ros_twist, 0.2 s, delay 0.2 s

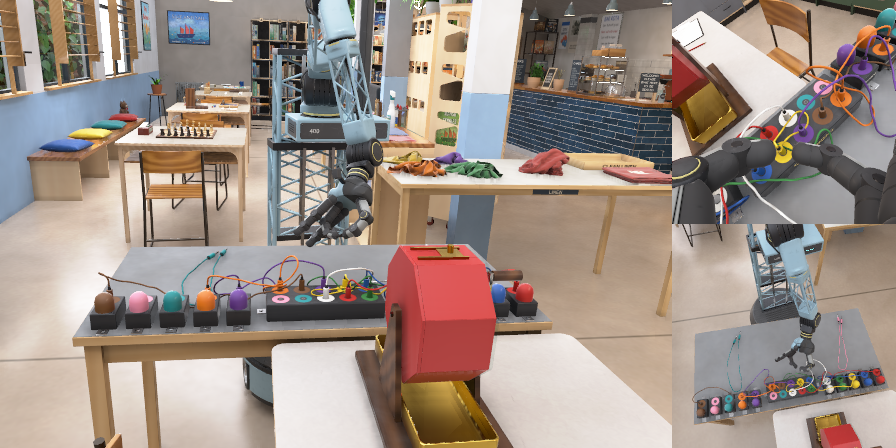R 776 -145 172, 63 -43 -65, -73 -61 -30, 15, tips 0 -20 157, 30 122 159, 0 18 160, -30 124 157. Base. Camera 1984 -549 614, -91 29 -31, 30 95 4

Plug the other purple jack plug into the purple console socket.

twist: {linear: {x: 0.009, y: -0.031, z: -0.003}, angular: {x: 0.68, y: 0.20, z: -0.06}}
gripper: {position: 0.016}
thumb: {thumb_x: 0.000, thumb_y: 0.000, thumb_z: 0.000}
index: {index_x: 0.000, index_y: 0.000, index_z: 0.000}
middle: {middle_x: 0.000, middle_y: 0.000, middle_z: 0.000}
ring: {ring_x: 0.000, ring_y: 0.000, ring_z: 0.000}
cmd_vel: {linear: {x: 0.000, y: 0.000}, angular: {z: 0.00}}
